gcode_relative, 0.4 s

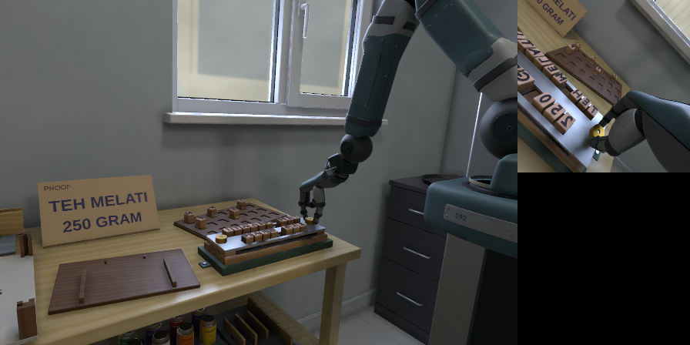R 94 -427 68, 0 1 -100, 4 -100 -1, 11, tips 15 29 125, 16 65 126, 7 44 70. Base. Camera 724 213 365, -56 -80 -20, -82 56 5

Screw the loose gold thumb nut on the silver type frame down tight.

G91 G1 X0.0 Y0.0 Z0.0 A0.0 B0.0 C0.0 S18.7
M100 (thumb) -4.6 -18.4 2.3
M100 (index) -1.7 17.0 2.5
